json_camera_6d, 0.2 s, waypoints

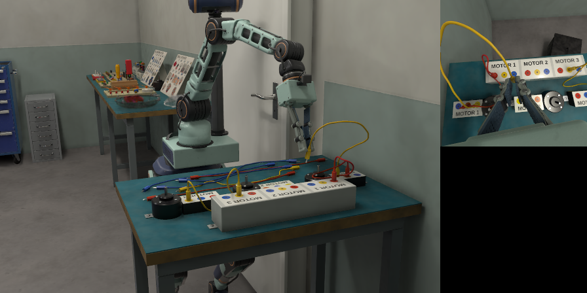R 237 -3 1313, 14 97 -21, -88 2 -48, 11. Base. Camera 1333, -2 -96 -26
{"arm": {"position": [0.237, -0.003, 1.313], "rotation": [0.464, -0.254, -0.849, -0.875, 0.016, -0.483], "gripper": 0.011}, "base": [0.000, 0.000, 0.000]}

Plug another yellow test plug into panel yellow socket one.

{"arm": {"position": [0.262, 0.016, 1.309], "rotation": [0.337, -0.350, -0.874, -0.922, 0.066, -0.382], "gripper": 0.000}, "base": [0.000, 0.000, 0.000]}
